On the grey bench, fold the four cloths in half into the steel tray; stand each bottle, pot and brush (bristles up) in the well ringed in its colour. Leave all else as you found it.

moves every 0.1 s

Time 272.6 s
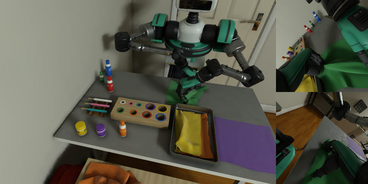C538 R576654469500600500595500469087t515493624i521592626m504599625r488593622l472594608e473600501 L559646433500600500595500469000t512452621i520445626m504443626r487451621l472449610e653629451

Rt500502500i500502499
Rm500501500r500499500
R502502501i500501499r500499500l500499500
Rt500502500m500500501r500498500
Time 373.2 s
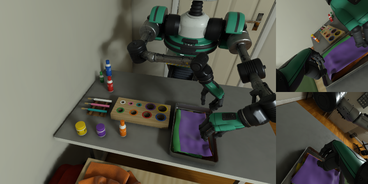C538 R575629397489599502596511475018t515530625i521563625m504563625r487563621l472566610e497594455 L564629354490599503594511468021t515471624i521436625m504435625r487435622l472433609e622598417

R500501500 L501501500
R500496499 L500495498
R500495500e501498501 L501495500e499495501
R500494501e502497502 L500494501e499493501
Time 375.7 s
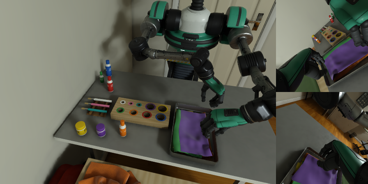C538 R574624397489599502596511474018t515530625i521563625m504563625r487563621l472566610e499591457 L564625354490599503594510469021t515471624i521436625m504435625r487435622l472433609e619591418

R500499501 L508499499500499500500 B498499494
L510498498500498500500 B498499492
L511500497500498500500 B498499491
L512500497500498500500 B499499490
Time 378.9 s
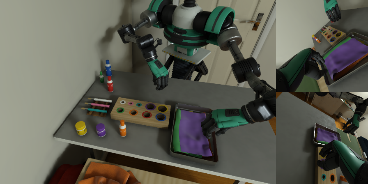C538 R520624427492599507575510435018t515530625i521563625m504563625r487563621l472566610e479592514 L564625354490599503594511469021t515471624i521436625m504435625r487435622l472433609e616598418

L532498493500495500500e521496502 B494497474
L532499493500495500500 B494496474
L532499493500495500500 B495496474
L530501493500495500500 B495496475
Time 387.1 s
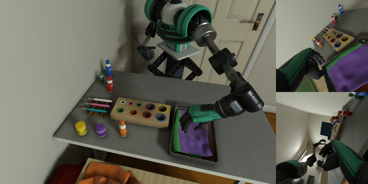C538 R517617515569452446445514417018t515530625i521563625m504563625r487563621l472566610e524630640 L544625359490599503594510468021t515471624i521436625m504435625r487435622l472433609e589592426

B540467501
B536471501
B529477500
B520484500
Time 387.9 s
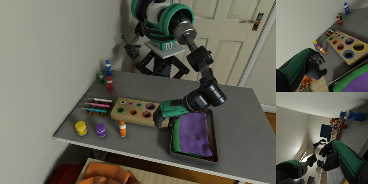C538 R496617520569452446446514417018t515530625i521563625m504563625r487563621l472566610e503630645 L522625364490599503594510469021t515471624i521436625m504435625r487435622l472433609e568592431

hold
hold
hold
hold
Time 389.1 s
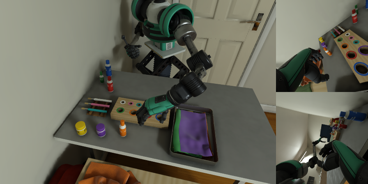C538 R496617520569452446446514417018t515530625i521563625m504563625r487563621l472566610e503630645 L509624367493600501599507490059t515490625i521416625m504416625r487416622l472413609e569598433

L467496506500484498500
L468496506500485498500
L468496506500485499500
L467497506500485499500
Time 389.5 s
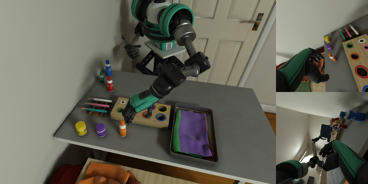C538 R496617520569452446446514417018t515530625i521563625m504563625r487563621l472566610e503630645 L495622370497600501599503514060t515490625i521415625m504416625r487415622l473412609e567600434

L467497506499484498500
L466498505499485498500
L466500506500485499500
L465502506500485500500
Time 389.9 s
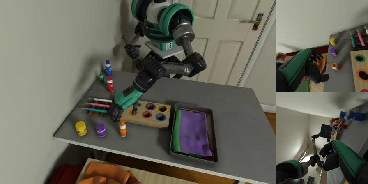C538 R496617520569452446446514417018t515530625i521563625m504563625r487563621l472566610e503630645 L481621372500600500594500535060t515490625i521415625m504416625r487415622l473412609e561601433

L464504506500486500500
L463505505500486500500
L463506505500486500500
L464508505499486500500
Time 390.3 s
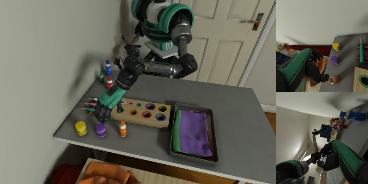C538 R496617520569452446446514417018t515530625i521563625m504563625r487563621l472566610e503630645 L466623375500600501585500553060t515490625i521415625m504416625r487415622l473412609e551602433

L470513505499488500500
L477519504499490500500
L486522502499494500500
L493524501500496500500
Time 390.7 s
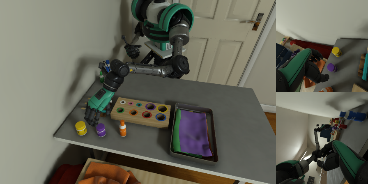C538 R496617520569452446446514417018t515530625i521563625m504563625r487563621l472566610e503630645 L456630376500600500576500565060t515490625i521415625m504416625r487415622l473412609e543605435

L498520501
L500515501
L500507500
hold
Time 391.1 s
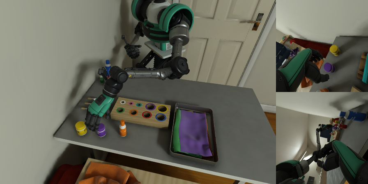C538 R496617520569452446446514417018t515530625i521563625m504563625r487563621l472566610e503630645 L455637376500600500575500566060t515490625i521415625m504416625r487415622l473412609e543607436

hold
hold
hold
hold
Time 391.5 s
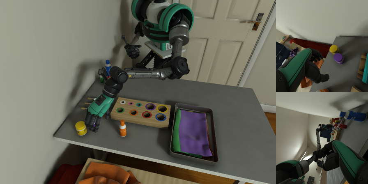C538 R496617520569452446446514417018t515530625i521563625m504563625r487563621l472566610e503630645 L455637376500600500575500566060t515490625i521415625m504416625r487415622l473412609e543607437

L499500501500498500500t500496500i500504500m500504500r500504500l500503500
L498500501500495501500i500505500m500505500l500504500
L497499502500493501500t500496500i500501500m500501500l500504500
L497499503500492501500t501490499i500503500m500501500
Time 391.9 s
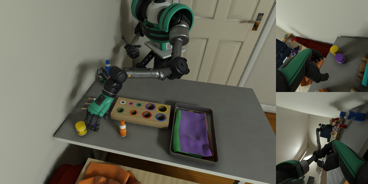C538 R496617520569452446446514417018t515530625i521563625m504563625r487563621l472566610e503630645 L454637377499600500571500570052t515487625i521419625m504419625r487419622l473417610e543608437

L495499504500490500500t500497500i500502500m500501500
L494500505500488500500t501492499i500507500m500504500
L493500505500486501500t500505500i501500500m500501500
L494500504500486501500i500498500
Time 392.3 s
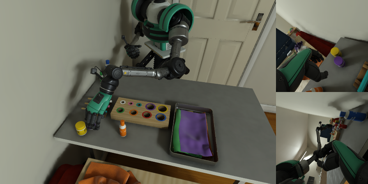C538 R496617520569452446446514417018t515530625i521563625m504563625r487563621l472566610e503630645 L452637378498600501559501581043t516480624i521423626m504421625r487419622l473417610e540609438

L494500504500487501500i500497500
L494499504500487501500
L493500505500487500500
L493500505500486500500
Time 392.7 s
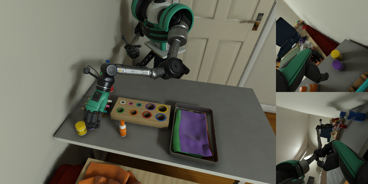C538 R496617520569452446446514417018t515530625i521563625m504563625r487563621l472566610e503630645 L450637380497600500542501591050t515486624i521420626m504420625r487419622l473417610e536610440

L493500505501486501500
L494500505500486501500
L494500505500487500500
L494500505500487500500
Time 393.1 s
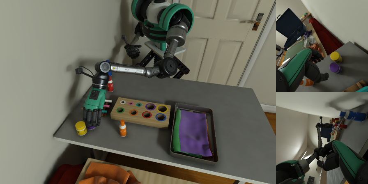C538 R496617520569452446446514417018t515530625i521563625m504563625r487563621l472566610e503630645 L447637382496600500524501597051t515486624i521420626m504420625r487419622l473417610e530610442

L494500505500487501500
L494500505500487501500
L493501505500487501500
L493503505500487501500
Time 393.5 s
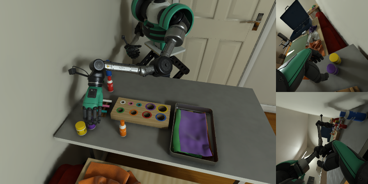C538 R496617520569452446446514417018t515530625i521563625m504563625r487563621l472566610e503630645 L444637384494600500505500600051t515486624i521420626m504420625r487419622l473417610e524610444

L494504505500488501500
L495505506500490501500
L495504504500493501500
L496503503500495500500
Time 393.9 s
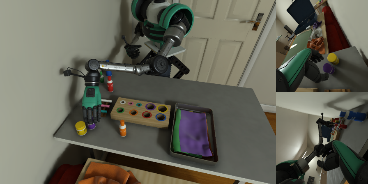C538 R496617520569452446446514417018t515530625i521563625m504563625r487563621l472566610e503630645 L442639386493600499491500600051t515486624i521420626m504420625r487419622l473417610e520609446

L499502502500497500500
hold
L500500500
hold
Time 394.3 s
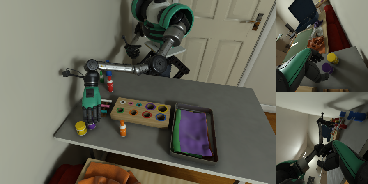C538 R496617520569452446446514417018t515530625i521563625m504563625r487563621l472566610e503630645 L441640386493600499488500599051t515486624i521420626m504420625r487419622l473417610e519609447

hold
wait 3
L500500500500499500500
L500500500500498500500
L499501500500497500500
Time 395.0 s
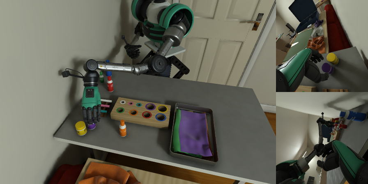C538 R496617520569452446446514417018t515530625i521563625m504563625r487563621l472566610e503630645 L441640386493600499486500599051t515486624i521420626m504420625r487419622l473417610e518609447

L499501501500497500500
L499502501500496501500
L499502501500495501500
L499502501500495501500
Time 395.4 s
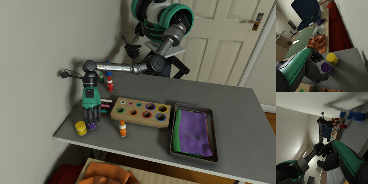C538 R496617520569452446446514417018t515530625i521563625m504563625r487563621l472566610e503630645 L441640387492600498481500598051t515486624i521420626m504420625r487419622l473417610e517609448

L498503501500496500500
L499504500
L499505500500498500500
L500506500
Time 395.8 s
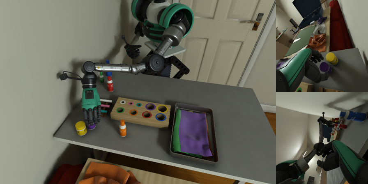C538 R496617520569452446446514417018t515530625i521563625m504563625r487563621l472566610e503630645 L440642387492600498477500597051t515486624i521420626m504420625r487419622l473417610e515608449

L500506500
L500505500
L500504500
L500503501
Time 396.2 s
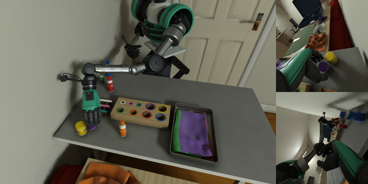C538 R496617520569452446446514417018t515530625i521563625m504563625r487563621l472566610e503630645 L440644387492600498476500597051t515486624i521420626m504420625r487419622l473417610e515609449

hold
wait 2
Lt500495500i500506500m500506500r500506500l500504500
Li500510500m500510500r500511500l500509500
Lt500495500i500505500m500505500r500505500l500510500
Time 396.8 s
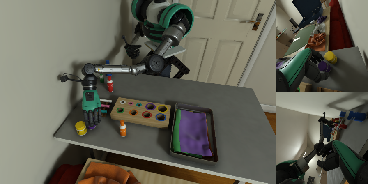C538 R496617520569452446446514417018t515530625i521563625m504563625r487563621l472566610e503630645 L440645387492600498476500597042t515483624i521426626m504426625r487425622l473422610e515609449

Lt500496500i500505500m500505500r500505500l500503500
Lt500496500l500502500
Lr500503500
Lt500499500m500501500r500502500l500502500
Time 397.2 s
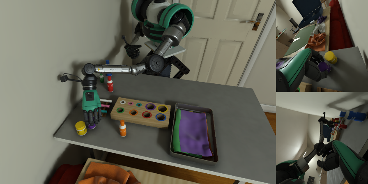C538 R496617520569452446446514417018t515530625i521563625m504563625r487563621l472566610e503630645 L440645387492600498476500597034t515479624i521430626m504430625r487429622l472427610e515609449

Lt500496499i500503499m500501499r500506500l500507500
Lt501488498i500507498m500503499
Lt501481495i500510497m500505498
Lt501483496
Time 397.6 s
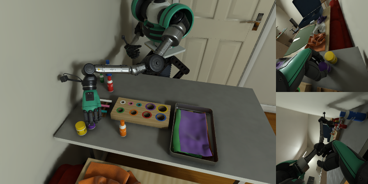C538 R496617520569452446446514417018t515530625i521563625m504563625r487563621l472566610e503630645 L440645387492600498476500597029t516475624i521432625m504430625r487435622l472434610e515609449

Lt501484496i499511498m500507498r500502500l500501499
Lt501485497
Lt501487497i499509498l500501500
Lt500490498i500507498m501504499
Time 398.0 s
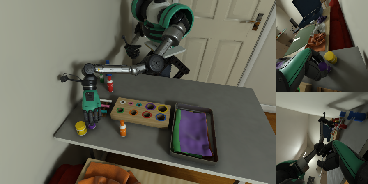C538 R496617520569452446446514417018t515530625i521563625m504563625r487563621l472566610e503630645 L440645387492600498476500597029t515476624i521433625m503431625r487437622l472435609e515609449

Lt500493499i500505499
Lt500496499i500504499m501503500
Lt500497500i500503500m500502500
Lt500498500i500502500
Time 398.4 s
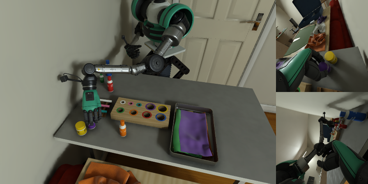C538 R496617520569452446446514417018t515530625i521563625m504563625r487563621l472566610e503630645 L440645387492600498476500597031t515478624i521432626m504431626r487437622l472435609e515609449

Lt500498500i500501500
Lt500499499
Lm500501500
Lt500499500
L500501500t500499500
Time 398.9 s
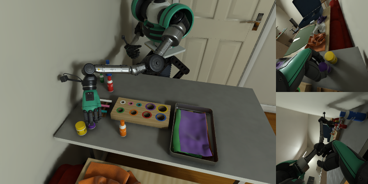C538 R496617520569452446446514417018t515530625i521563625m504563625r487563621l472566610e503630645 L440645387492600498476500597032t515478624i521432626m504430626r487437622l472435609e515609449

Lt501497500m500502499
hold
Lt500498500m500501500
Lt500499500
Lt500497500
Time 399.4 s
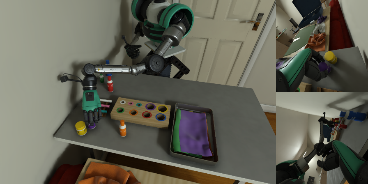C538 R496617520569452446446514417018t515530625i521563625m504563625r487563621l472566610e503630645 L440645387492600498476500597032t516478624i521432626m504431626r487437622l472435609e515609449

Lt500492499i500504499m500503499
Lt501486497i499507498m500505498
Lt501484496i499509498m500506498
Lt501483495i499511497m501507498
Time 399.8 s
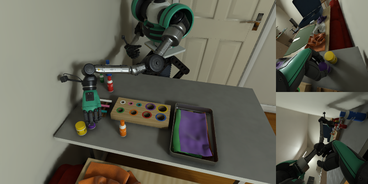C538 R496617520569452446446514417018t515530625i521563625m504563625r487563621l472566610e503630645 L440645387492600498476500597029t516476624i521433626m503431625r487437622l472435609e515609449

Lt501483496r500502500l500502500
Lm501508498
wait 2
L500496500
L501492500
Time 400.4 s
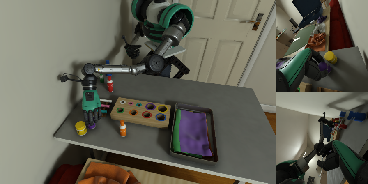C538 R496617520569452446446514417018t515530625i521563625m504563625r487563621l472566610e503630645 L440644387492600498476500597028t516476624i521433625m504431626r487439622l472437609e515609449

L502486500
L503483501
L506480503500503500500e509498493
L510480504500506500500e516502491
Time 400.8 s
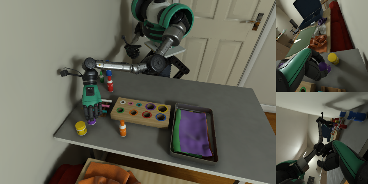C538 R496617520569452446446514417018t515530625i521563625m504563625r487563621l472566610e503630645 L442637388492600498479500598028t516476624i521433625m504431626r487439622l472437609e517608448

L516481507501509500500e524507490
L521483509501512500500
L525484510500514500500
L526486511500515500500
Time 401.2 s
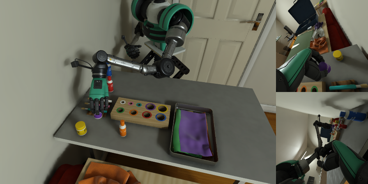C538 R496617520569452446446514417018t515530625i521563625m504563625r487563621l472566610e503630645 L451631391491600499496500600028t516476624i521433625m504431626r487439622l472437609e528612444

L528490511501515500500
L531493511501515500500
L533497511501515500500
L534499512501514500500
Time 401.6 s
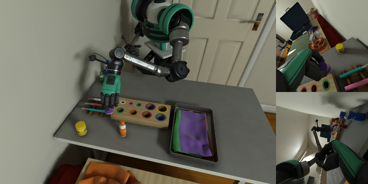C538 R496617520569452446446514417018t515530625i521563625m504563625r487563621l472566610e503630645 L463629396491600502517500599028t516476624i521433625m504431626r487439622l472437609e545615441

L535500512500514500500
L535499512500514500500
L535499511500515500500e547497504
L535499511501515500500
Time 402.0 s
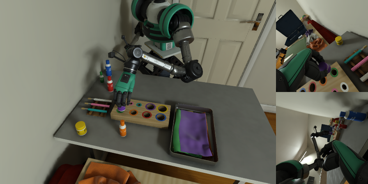C538 R496617520569452446446514417018t515530625i521563625m504563625r487563621l472566610e503630645 L478629401491600503537501593028t516476624i521433625m504431626r487439622l472437609e564616442

L535500512501514499500
L534500512501514499500
L534501512501514499500t500483496i500510498
L535501512500514500500
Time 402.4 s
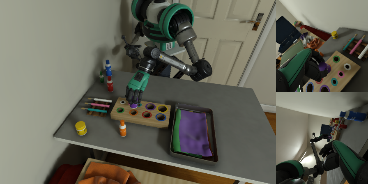C538 R496617520569452446446514417018t515530625i521563625m504563625r487563621l472566610e503630645 L492629406493600505554500584028t516476624i521433626m504431626r487439622l472437609e579618449

L535500512500514500500
L535500511500514499500
L531503510501512499500t500485496i499509497
L526507508501510499500i499508498m500507498
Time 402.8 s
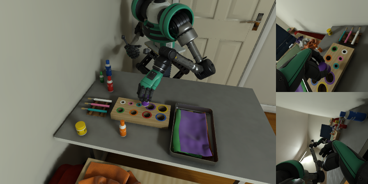C538 R496617520569452446446514417018t515530625i521563625m504563625r487563621l472566610e503630645 L505630410493600506569500573029t515476624i521434626m504431626r487439622l472437609e589622460

L520509505501508500500t500486497
L515510503500506500500t501485497i500508498
L511509502500504500500
L508507502
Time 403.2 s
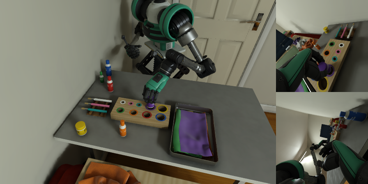C538 R496617520569452446446514417018t515530625i521563625m504563625r487563621l472566610e503630645 L511633412494600506574500567029t515476624i521434626m504431626r487439622l472437609e593625467

L504504501501501499500
Lt501487497i499507498
L500500500t501488497m500506498
hold
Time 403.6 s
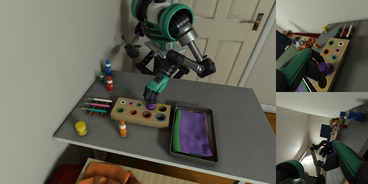C538 R496617520569452446446514417018t515530625i521563625m504563625r487563621l472566610e503630645 L512634412494600507575499566029t515476624i521434626m504431626r487439622l472437609e593625468

L500499500499500500500
L498500502498500500500t501486497i500508498
L497501504498500499500t501484496m501507498
Lt501483496i500509498
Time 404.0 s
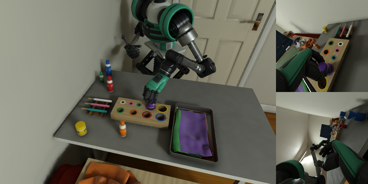C538 R496617520569452446446514417018t515530625i521563625m504563625r487563621l472566610e503630645 L511634413495600505575500566029t515476624i521434626m504431626r487439622l472437609e594625468

L499501501
L500503500t501484496
L500505500
L500506500t501486497i499508498
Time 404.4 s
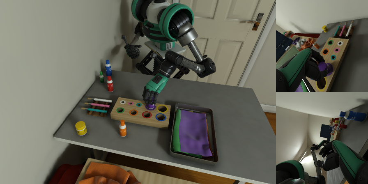C538 R496617520569452446446514417018t515530625i521563625m504563625r487563621l472566610e503630645 L511636413495600505575500566029t515476624i521434626m504431626r487439622l472437609e594625469

L500505500
L500505500t501487497
L500505500i500507498
L500506500m500506498
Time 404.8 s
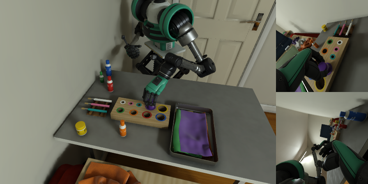C538 R496617520569452446446514417018t515530625i521563625m504563625r487563621l472566610e503630645 L511638413495600505575500567029t516476624i521434626m504431626r487439622l472437609e594625470

L500505500
L500505500
L500505500
L500506501
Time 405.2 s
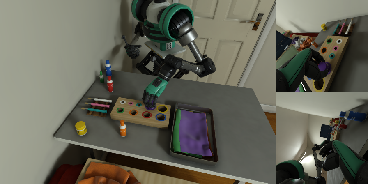C538 R496617520569452446446514417018t515530625i521563625m504563625r487563621l472566610e503630645 L511640412495600505575500566029t516476624i522434626m504431626r487439622l472437609e594626471

L500506501
L500506500499500500500
L500505500
L500503500
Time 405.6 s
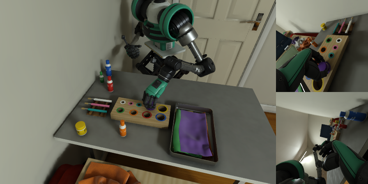C538 R496617520569452446446514417018t515530625i521563625m504563625r487563621l472566610e503630645 L511642413495600504575501566029t516476624i522434626m504432626r487439622l472437609e595626472

L500499500t501484496i499508497m500507497
hold
Li499509498
Lm501507498
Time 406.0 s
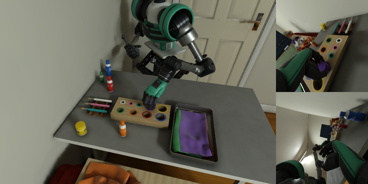C538 R496617520569452446446514417018t515530625i521563625m504563625r487563621l472566610e503630645 L511642413495600504575501566028t516476624i521433625m503432625r487439622l472437609e595626472

hold
hold
L500500500t500492499i500504499m500504499
Lt501500500i500500499m499500500
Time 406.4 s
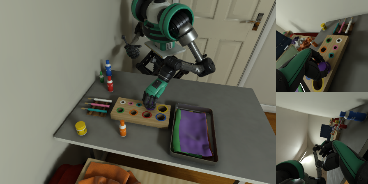C538 R496617520569452446446514417018t515530625i521563625m504563625r487563621l472566610e503630645 L511642413495600504575501566029t516477624i521433626m504431626r487439622l472437609e595626472

Lt500501500i500499500m500499500r500499500l500499500
Lt500501500i500498500m500498500r500498500l500498500
Lt500502499i500498500m500498499r500497500l500497500
Lt500503500i500497500m500497500r500496500l500496500
